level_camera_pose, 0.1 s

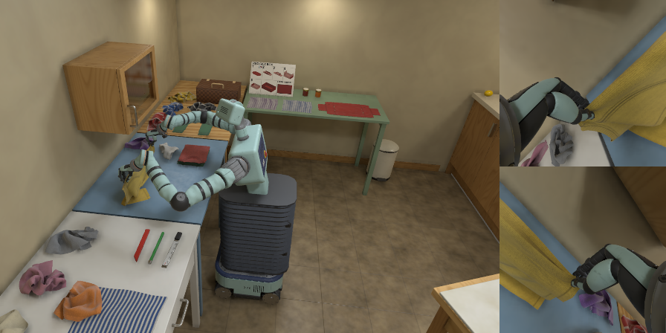R -553 1059 1874, -21 98 3, -97 -21 10, 0, tips 13 27 104, 18 39 104, 4 38 106. L -589 1059 1494, -21 98 2, 97 21 -10, 0, tips 13 -29 105, 18 -42 105, 4 -41 106. Base. Camera 1227, 3 54 84, 100 -5 0
R362765718479598503403479510000t500500500i500500500m500500500 L353765623479598502597521490000t500500500i500500500m500500500 B500500500

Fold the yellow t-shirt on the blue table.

R364766718478597503403478510000t505538479i496476484m501487491 L355766623478598502597522490000t506459476i495527483m500514491
